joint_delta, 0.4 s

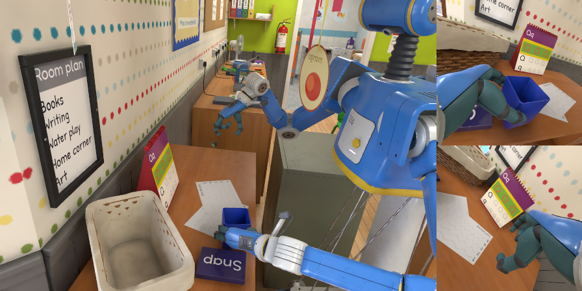R joints 22 38 -3 130 42 -101 21, 501 -221 216, 0 0 -100, 97 25 0, 39, tips 15 10 116, 15 84 117, 6 43 74. L joints -4 48 -21 111 86 -27 22, 478 152 65, 2 -87 -50, -100 -2 -1, 75, tips 15 0 125, 21 -91 126, 4 -90 126. Torso joints 647. Base. Camera 565 832 642, -2 -91 -41, -100 0 6

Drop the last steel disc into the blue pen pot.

R498501502497501503497500t500500500i500500500m499500500 L502500499499497498504485t500483501i500505500m500513499 B500500500
